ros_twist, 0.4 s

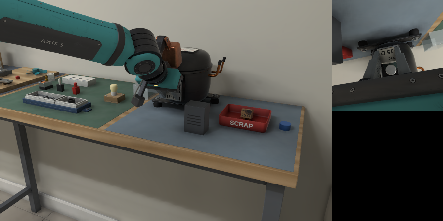R 724 -59 74, 71 22 -67, -29 96 0, 29. Camera 118 -594 345, 69 63 -37, 67 -74 0

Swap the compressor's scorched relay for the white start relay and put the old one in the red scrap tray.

twist: {linear: {x: 0.000, y: -0.002, z: 0.001}, angular: {x: 0.00, y: 0.00, z: 0.00}}
gripper: {position: 0.050}
